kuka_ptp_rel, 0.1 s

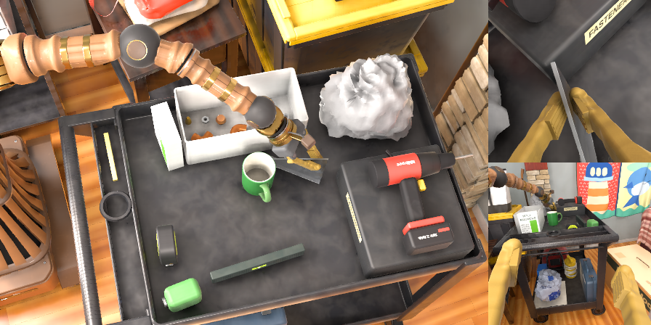R joints 139 58 17 139 64 -34 35, 337 -94 984, 19 98 -7, 92 -20 -32, 100. L joints 141 76 -2 48 -60 -23 -169, 391 882 863, 46 54 -70, 76 -65 0, 3. Torso joints 297. Camera 959 453 2438, -36 16 -92, 32 95 4

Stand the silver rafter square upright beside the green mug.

L: PTP_REL {A1 -0.39, A2 0.01, A3 0.31, A4 -0.10, A5 0.12, A6 0.04, A7 -0.09}
L: GRIP(0.0)
